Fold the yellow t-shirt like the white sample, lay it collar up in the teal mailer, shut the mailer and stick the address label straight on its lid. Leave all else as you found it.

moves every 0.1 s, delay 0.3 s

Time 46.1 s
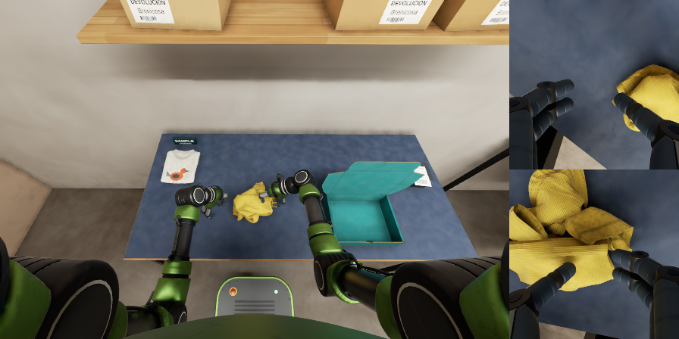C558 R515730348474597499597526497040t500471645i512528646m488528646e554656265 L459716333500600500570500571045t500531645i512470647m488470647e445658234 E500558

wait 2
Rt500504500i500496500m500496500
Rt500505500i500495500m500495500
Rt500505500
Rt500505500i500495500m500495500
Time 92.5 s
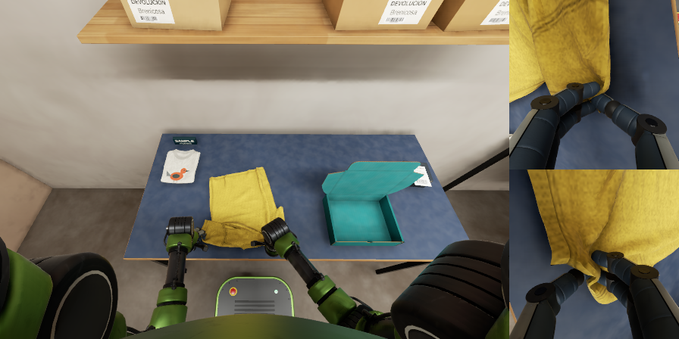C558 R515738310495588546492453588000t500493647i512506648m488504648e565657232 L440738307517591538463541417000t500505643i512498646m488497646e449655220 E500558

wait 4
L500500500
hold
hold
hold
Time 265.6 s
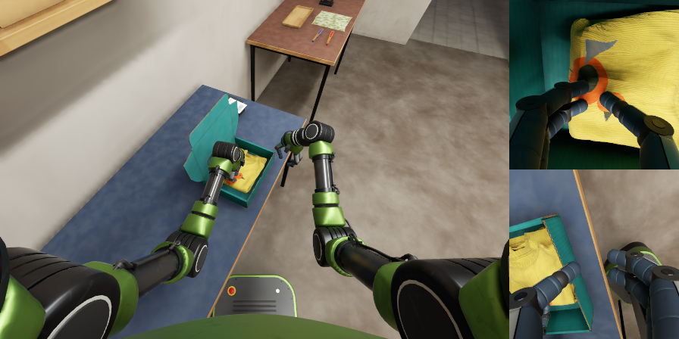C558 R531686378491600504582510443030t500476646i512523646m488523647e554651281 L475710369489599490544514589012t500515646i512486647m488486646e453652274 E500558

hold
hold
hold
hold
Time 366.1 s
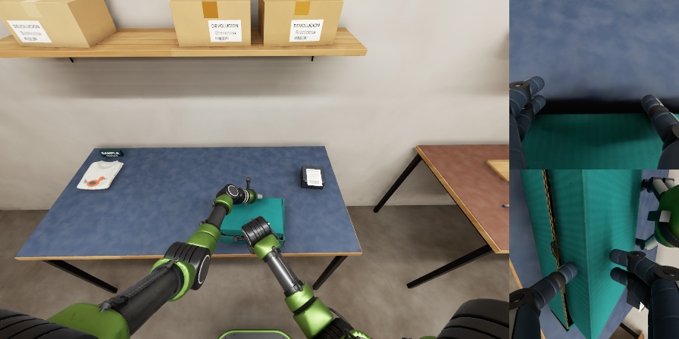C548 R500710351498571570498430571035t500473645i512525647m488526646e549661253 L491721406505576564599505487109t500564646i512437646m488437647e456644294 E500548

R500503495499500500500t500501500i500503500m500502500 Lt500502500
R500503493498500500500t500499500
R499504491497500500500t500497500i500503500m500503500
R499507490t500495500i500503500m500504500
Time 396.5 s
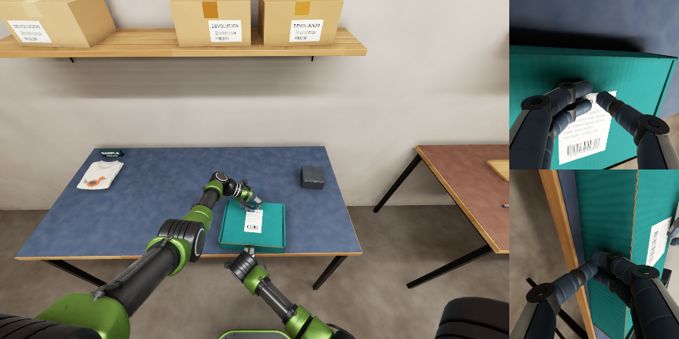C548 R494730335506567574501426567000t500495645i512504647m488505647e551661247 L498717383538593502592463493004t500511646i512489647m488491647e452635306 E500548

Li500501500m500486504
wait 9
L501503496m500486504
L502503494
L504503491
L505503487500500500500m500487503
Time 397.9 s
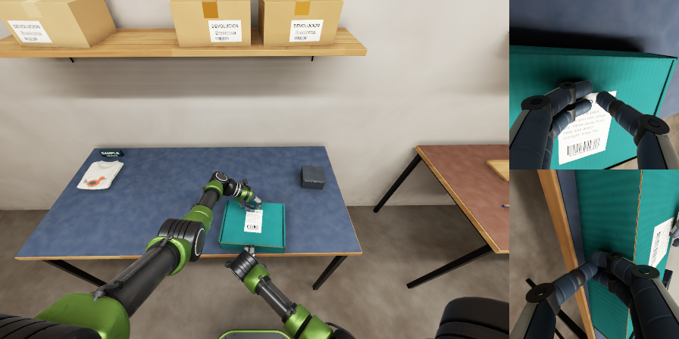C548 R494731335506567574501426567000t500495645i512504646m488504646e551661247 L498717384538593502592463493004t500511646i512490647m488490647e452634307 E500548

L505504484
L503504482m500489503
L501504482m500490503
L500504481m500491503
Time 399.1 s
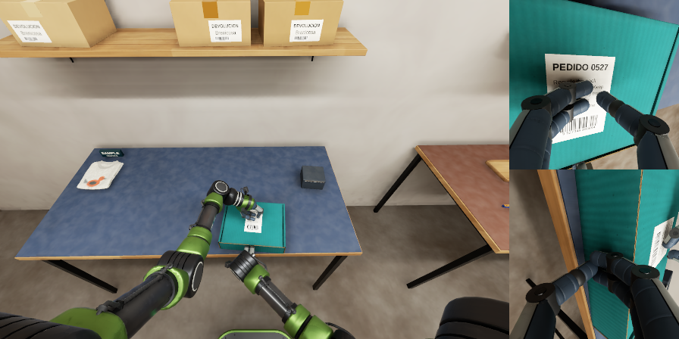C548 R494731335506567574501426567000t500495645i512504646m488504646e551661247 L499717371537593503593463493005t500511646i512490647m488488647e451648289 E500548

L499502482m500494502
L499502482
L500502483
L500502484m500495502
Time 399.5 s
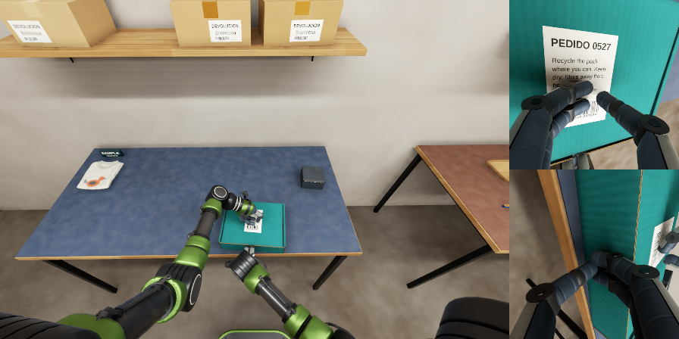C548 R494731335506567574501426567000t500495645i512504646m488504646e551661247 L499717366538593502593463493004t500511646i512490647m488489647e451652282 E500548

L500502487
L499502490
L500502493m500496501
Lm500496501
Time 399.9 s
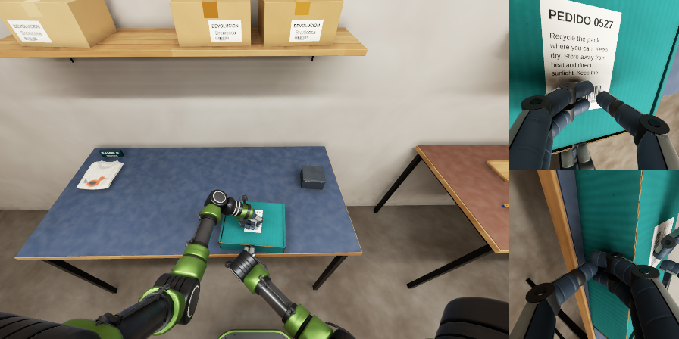C548 R494731335506567574501426567000t500495645i512504646m488504646e551661247 L499717360538593502593463493005t500511646i512490647m488488647e450654277 E500548

Lm500496501
L500501498
Lm500497501
hold
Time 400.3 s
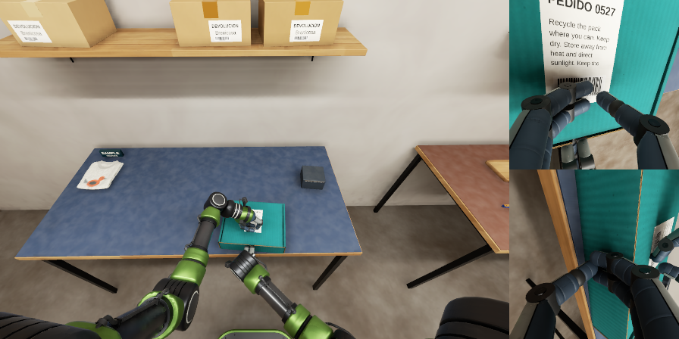C548 R494731335506567574501426567000t500495645i512504646m488504646e551661247 L499718358538593502593463493004t500511646i512490647m488489647e450655274 E500548

hold
Lm500497501
hold
Lm500498501
hold
hold
hold
hold
Lm500498501
hold
hold
hold
hold
Lm500498501
hold
Lm500499501
hold
hold
hold
hold
hold
hold
Lm500498501
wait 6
L500498499
L502496499
L508495500
Rm500499499 L514496501m500500499
L517497501m500501499
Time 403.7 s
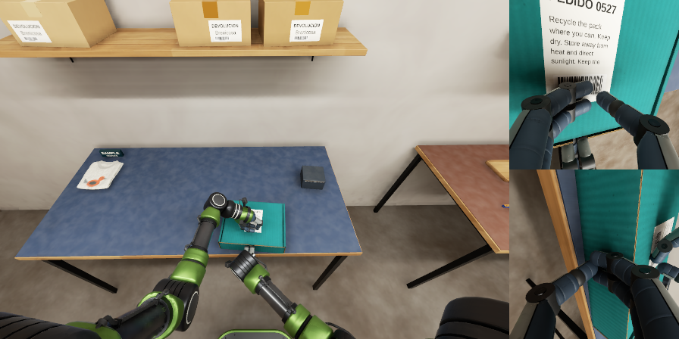C548 R494731335506567574501426567000t500495645i512504646m488504646e551661247 L498718358538593502593463493004t500511646i512490647m488490647e450655274 E500548

L515499501
Rt500503499i500497499 L510502500
L505505499
L502505499
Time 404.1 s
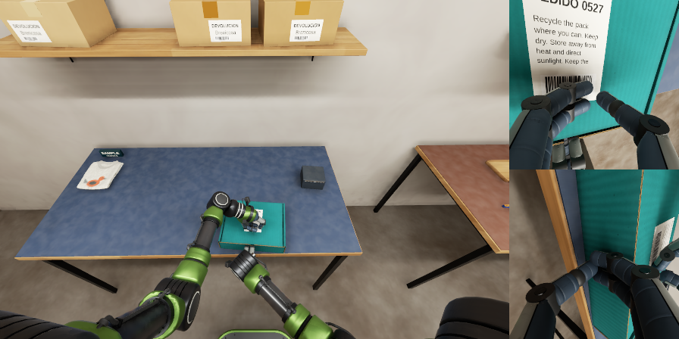C548 R494731335506567574501426567000t500495645i512504646m488505646e551661247 L502717358537593502593463493004t500511646i512490647m488489647e451655274 E500548

Rt500502499 L501502500
Ri500498499 L501500504
L501500509
L501500513i500499500
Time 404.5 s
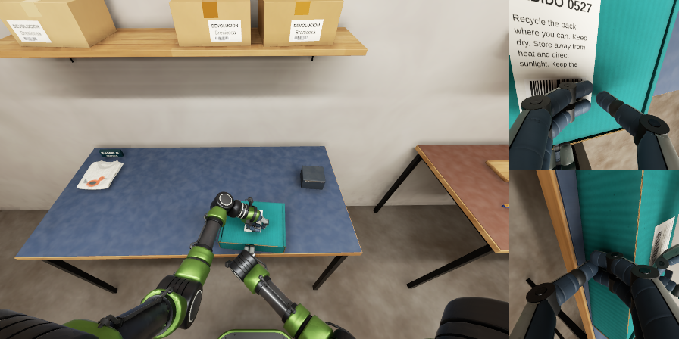C548 R494731335506567574501426567000t500496645i512504647m488505646e551661247 L505718359538593502593463493003t500511646i512490647m488490646e452654276 E500548

Ri500497499 L501500515m500499501
L501500515
L501500514
L501500514i500498501m500497501
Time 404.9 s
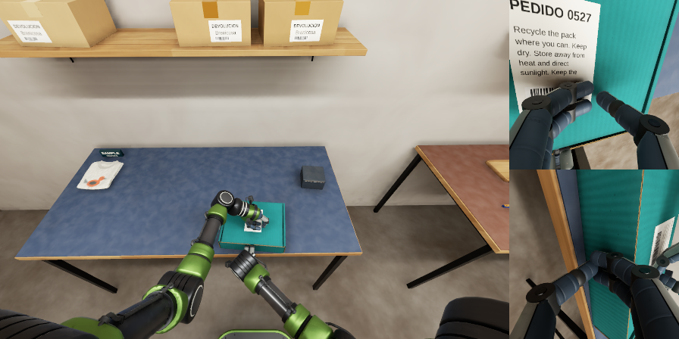C548 R494731335506567574501426567000t500496645i512504647m488505646e551661247 L505718361538593502592463493003t500511646i512491646m488491646e452653279 E500548

L502500514
L502500514i500497501m500496502
L502500514
L501500515m500496502
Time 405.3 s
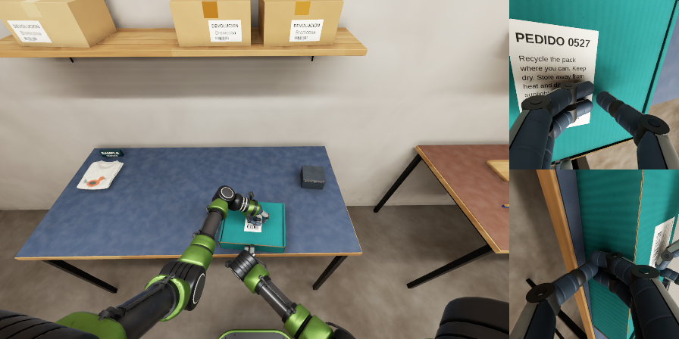C548 R494731335506567574501426567000t500496645i512504647m488505646e551661247 L505718367538593502592463493002t500511646i512491646m488492646e453650285 E500548

L501501514i500497501
L501501514m500495502
L501501514
L496501510i500497502m500494502
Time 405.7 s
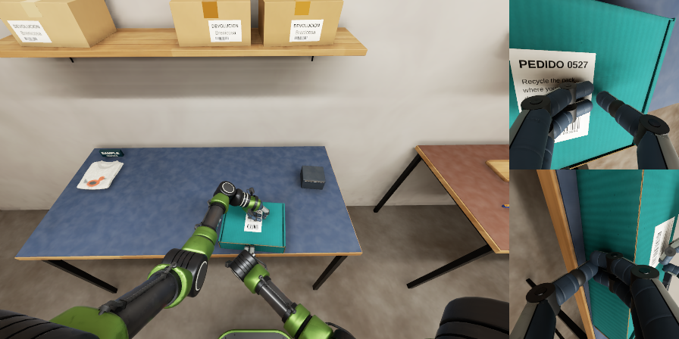C548 R494731335506567574501426567000t500496645i512504647m488505646e551661247 L506718372538593502592463493003t500511646i512491646m488492646e454646291 E500548

L491501505
L487501501m500493502
L486501499i500496502
L485501499
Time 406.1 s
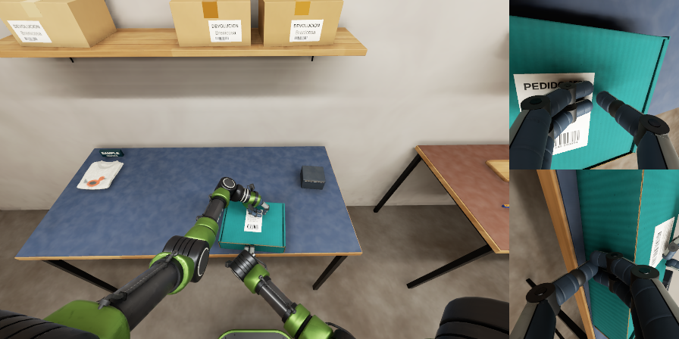C548 R494731335506567574501426567000t500496645i512504647m488505646e551661247 L506718377538593502592462493002t500511646i512491646m488492646e455642298 E500548

L485501499i500495502m500493503
L485501499
L486501499
L485502500i500495501
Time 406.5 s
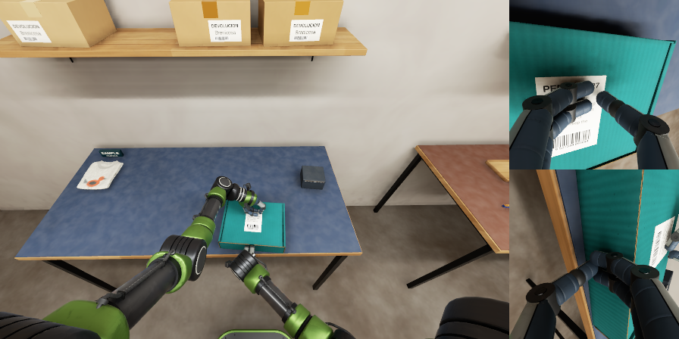C548 R494731335506567574501426567000t500496645i512504647m488505646e551661247 L501718378538593502592462493003t500511646i512491647m488491646e453642298 E500548

L486502499m500493503
L490502494
L494502488m500492503
L497502484
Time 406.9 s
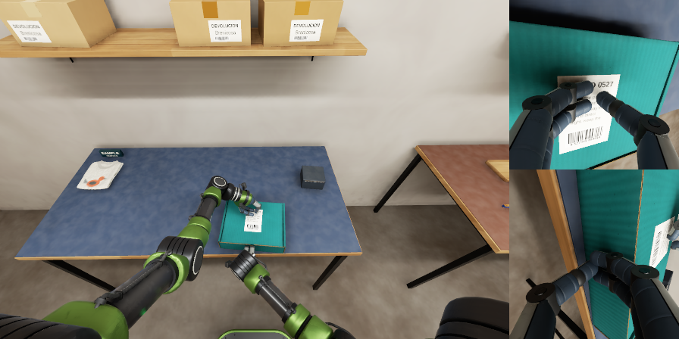C548 R494731335506567574501426567000t500496645i512504647m488505646e551661247 L496718378538593502592462493003t500511646i512491647m488491646e451642297 E500548

L498502482m500492503
L499502481
L499502481m500492502
L499502481m500492502
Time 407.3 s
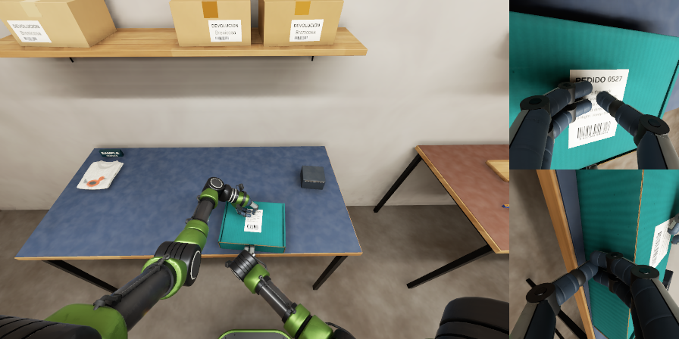C548 R494731335506567574501426567000t500496645i512504647m488505646e551661247 L494718376538593503592463493004t500511646i512489647m488491647e450645294 E500548

L499502482i500498501
L499502482
L499502482i500499501m500494502
L499502482i500500501
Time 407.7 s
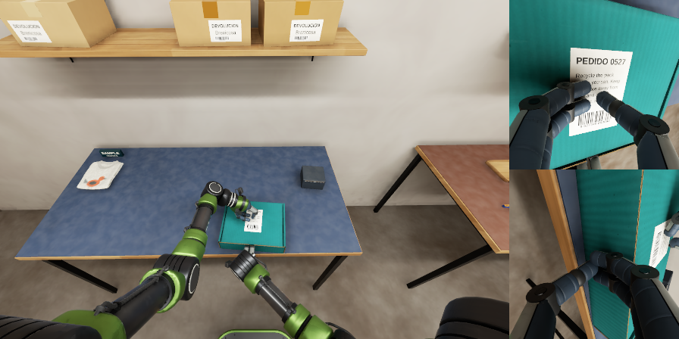C548 R494731335506567574501426567000t500496645i512504647m488505646e551661247 L493718370538593502593463493005t500511646i512488647m488489647e449649287 E500548

L499502482m500495502
L499502482
L499502483i500500499m500496502
L499502487
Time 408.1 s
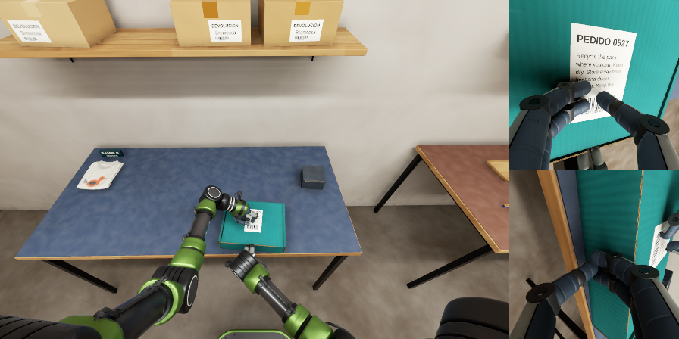C548 R494731335506567574501426567000t500496645i512504647m488505646e551661247 L493718365538593503593463493006t500511646i512488647m488488647e449652281 E500548

Lm500496502
Li500501500m500496502
Lm500496502
hold
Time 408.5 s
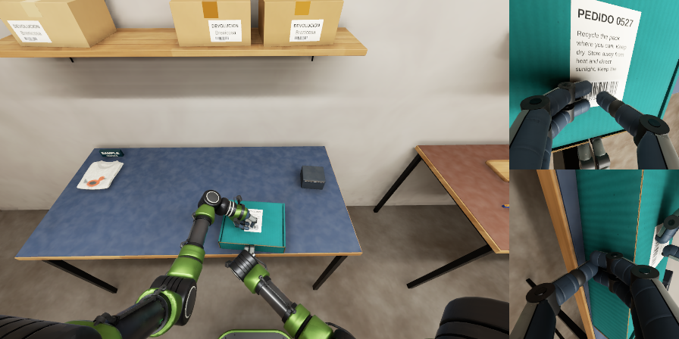C548 R494731335506567574501426567000t500496645i512504647m488505646e551661247 L492718360538593502593463493005t500511646i512489647m488489647e448655276 E500548

Lm500496502
L501501497
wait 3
L505502498
L509502497m500497501
L512503497
L513503497
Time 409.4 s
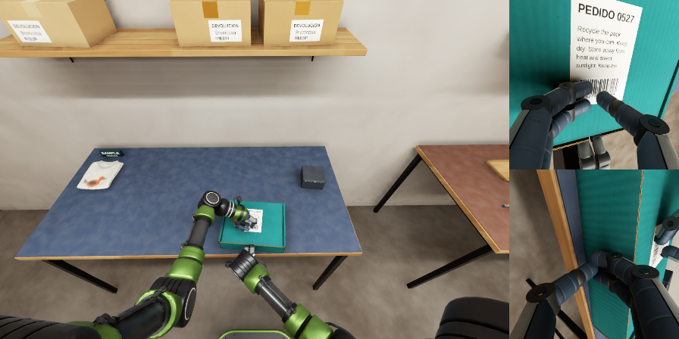C548 R494731335506567574501426567000t500496645i512504647m488505646e551661247 L492718360538593502593463493004t500511646i512490647m488489647e448655275 E500548

L513503497
L512503496
L509503497
Lm500495502
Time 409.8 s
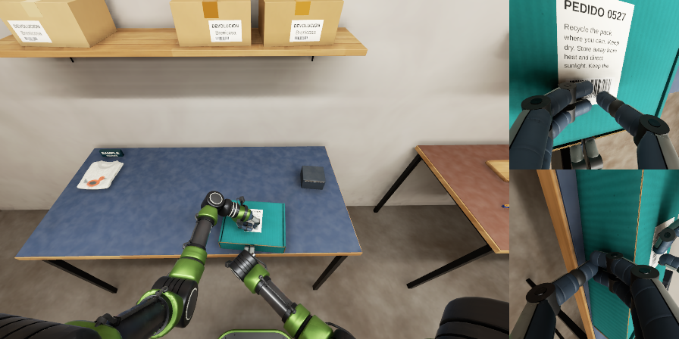C548 R494731336506567574501426567000t500496645i512504647m488505646e551661247 L497718359537593502593463493003t500511646i512490647m488491646e450655276 E500548

L503503501i500499500
L502503505m500495503
L502502508
L502502510i500498501
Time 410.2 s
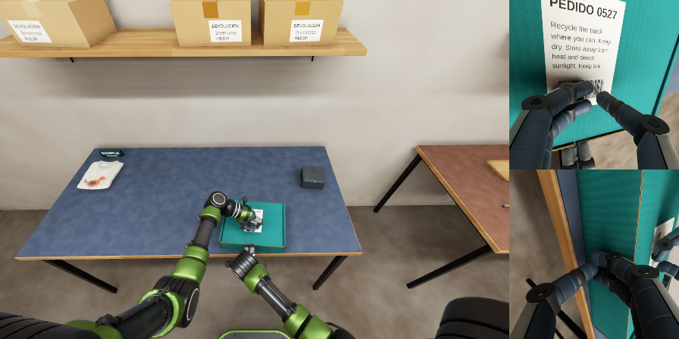C548 R494731336506567574501426567000t500496645i512504647m488505646e551661247 L499718359537593502593463493003t500511646i512491646m488491646e450655276 E500548

L502502510i500497501m500492503
L502502510
L501502510i500497502
L501502510i500496502m500490504
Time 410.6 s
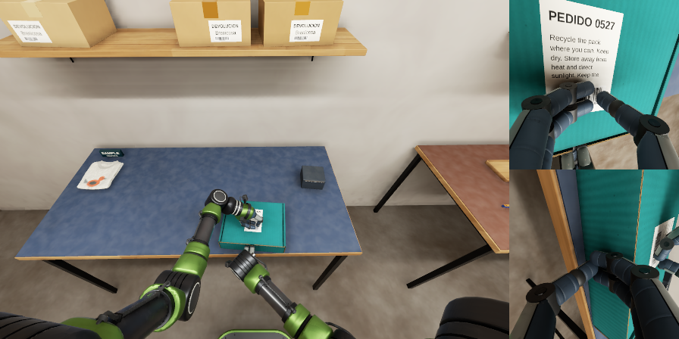C548 R494731336506567574501426567000t500496645i512504647m488505646e551661247 L499718363538593502592463493002t500511646i512491646m488493646e450653279 E500548

L501502510
L501502510m500490504
L501502507i500495502m500489504
hold
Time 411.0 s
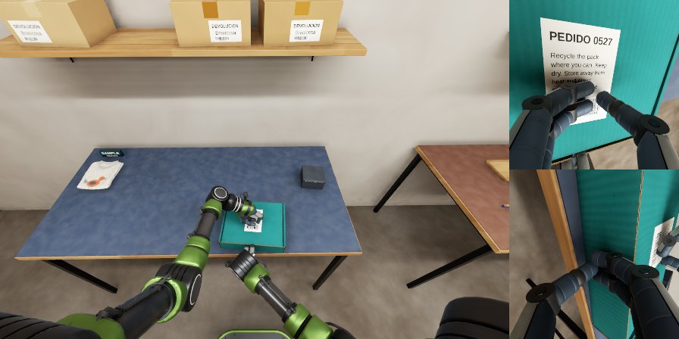C548 R494731336506567574501426567000t500496645i512504647m488505646e551661247 L499718366538593502592463493002t500511646i512492646m488492646e451651283 E500548

Lm500488504
Li500495502
hold
Lm500488504
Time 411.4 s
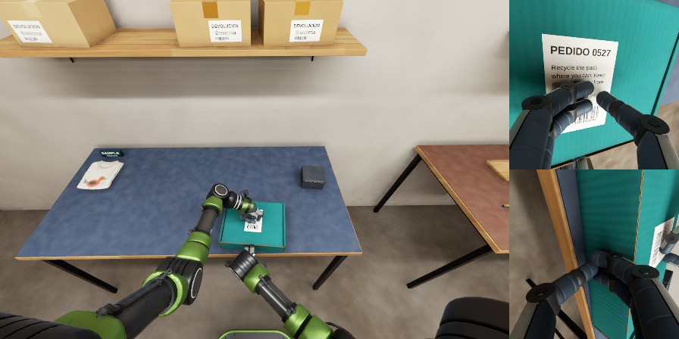C548 R494731336506567574501426567000t500496645i512504647m488505646e551661247 L499718369538593502592463493003t500511646i512491646m488491646e451649287 E500548

Li500495502
Lm500488504
Lm500487504
hold
L500503501
L500503505i500495502m500487504
L501503508m500487504
L501503510m500487504
L501503510i500495502m500487504
L501503510i500495502
L501503510
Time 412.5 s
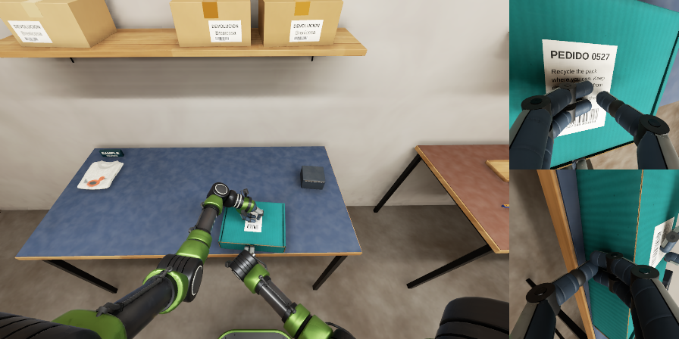C548 R494731336506567574501426567000t500496645i512504647m488505646e551661248 L499718370538593502592462493004t500511646i512490647m488490646e451648289 E500548

L501504510
L501504510
L501504510
L501503508
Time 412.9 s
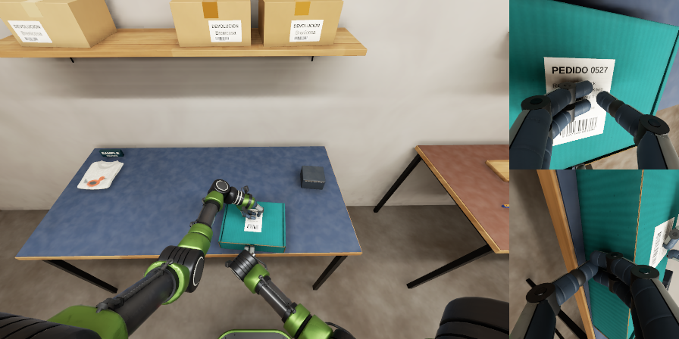C548 R494731336506567574501426567000t500496645i512504647m488505646e551661248 L500718374538593502592463493004t500511646i512490647m488490646e452645293 E500548

L501504504
hold
Li500495501
hold
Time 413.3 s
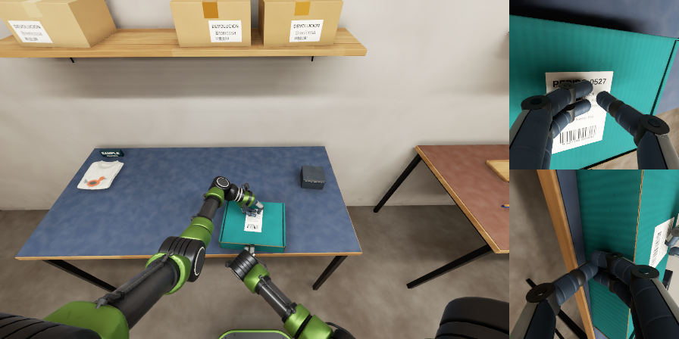C548 R494731336506567574501426567000t500496645i512504647m488505646e551661248 L500718378538593502592462493004t500511646i512490647m488490646e452642298 E500548

hold
hold
hold
Li500496502
hold
Li500497502
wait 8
Li500497501m500488505
hold
hold
hold
hold
Li500498501m500488504
hold
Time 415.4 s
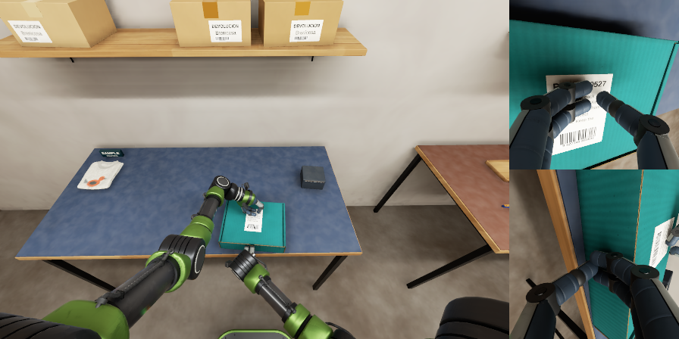C548 R494731336506567574501426567000t500496645i512504647m488505646e551661248 L500718378538593502592463493004t500511646i512489647m488490647e453641299 E500548

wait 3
L500497498
L498490498501500500500t500504500i500494501m500483504
L494480497503500501500t500512500i500486500m500474502
L487474495506500503500t500520500i500481499m500467498
L478472492508500505500t500524500i500478499m500479496
L470474492508501506500m500494497
